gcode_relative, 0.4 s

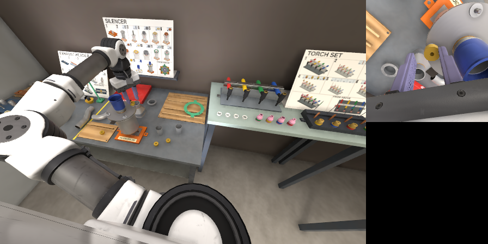R 678 355 223, -1 1 -100, -86 51 1, 35. Base. Head 11 49. Camera 247 16 610, 65 13 -75, 20 -98 0

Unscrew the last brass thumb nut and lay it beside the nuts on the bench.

G91 G1 X0.0 Y0.1 Z0.0 A-0.5 B-0.2 C-49.9 S35.1
